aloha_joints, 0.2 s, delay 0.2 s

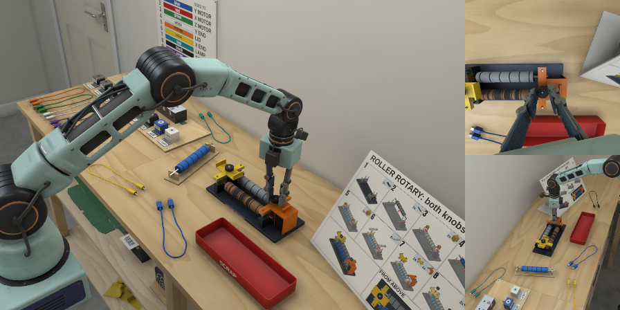R joints 11 54 8 67 -8 59 -19, 653 -75 100, 0 0 -100, 28 -96 0, 26. Torso joints 435. Base. Camera -72 -739 888, 54 63 -56, 77 -64 2
[0.191, 0.947, 0.134, 1.178, -0.132, 1.024, -0.324, 0.19, 0.435, 0.000, 0.000, 0.000]

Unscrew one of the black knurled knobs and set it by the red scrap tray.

[0.301, 0.973, 0.334, 1.175, -0.322, 1.039, -1.119, 0.00, 0.435, 0.000, 0.000, 0.000]
